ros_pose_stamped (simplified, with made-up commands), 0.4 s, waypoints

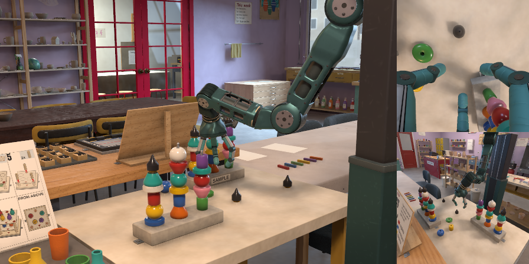R 451 196 149, -11 -7 -99, -90 44 7, 64, tips 0 -40 153, 35 20 152, -35 20 153. Base. Camera -886 930 549, 88 -44 -19, -45 -89 -1
pose: {position: {x: 0.4506, y: 0.1963, z: 0.1486}, orientation: {x: 0.530, y: -0.845, z: 0.002, w: 0.066}}
gripper: {position: 0.0640}
thumb: {thumb_x: 0.0000, thumb_y: -0.0405, thumb_z: 0.1526}
index: {index_x: 0.0349, index_y: 0.0202, index_z: 0.1520}
middle: {middle_x: -0.0348, middle_y: 0.0201, middle_z: 0.1526}
base: {forward: 0.0000, left: 0.0000, turn_left: 0.000}

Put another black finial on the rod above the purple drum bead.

pose: {position: {x: 0.4519, y: 0.1182, z: 0.0627}, orientation: {x: 0.515, y: -0.857, z: 0.001, w: 0.003}}
gripper: {position: 0.0634}
thumb: {thumb_x: 0.0000, thumb_y: -0.0398, thumb_z: 0.1519}
index: {index_x: 0.0352, index_y: 0.0198, index_z: 0.1519}
middle: {middle_x: -0.0349, middle_y: 0.0201, middle_z: 0.1525}
base: {forward: 0.0001, left: 0.0000, turn_left: -0.001}
